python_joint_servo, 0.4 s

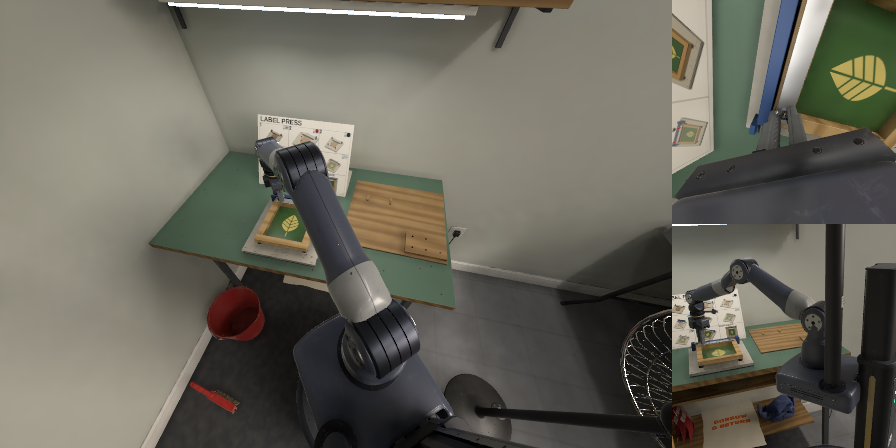R joints -3 68 40 0 72 99, 699 37 74, 0 0 -100, -99 10 0, 13. Torso joints 510. Base. Camera 10 121 729, 56 -27 -79, -44 -90 0
arm.servo_j([-0.057, 1.187, 0.692, 0.001, 1.256, 1.728])
arm.gripper.move(0.013)
torso.move(0.510)
base.move(0.000, 0.000, 0.000)

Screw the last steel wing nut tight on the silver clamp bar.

arm.servo_j([-0.055, 1.184, 0.695, 0.007, 1.255, 2.537])
arm.gripper.move(0.000)
